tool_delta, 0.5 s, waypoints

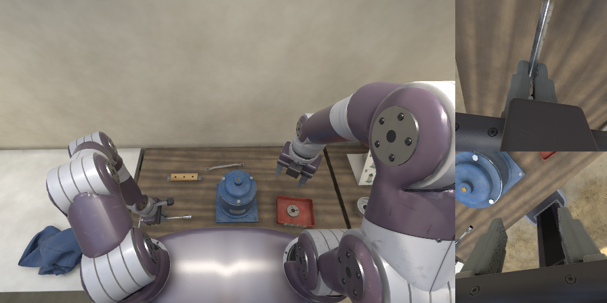R 184 583 293, 0 100 1, 87 1 -49, 60. L -275 945 276, 18 98 2, -7 -1 100, 9. Base. Camera 1056, 0 84 55, 100 0 0

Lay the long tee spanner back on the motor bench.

R500499500 L517499584500501498491 B500500500
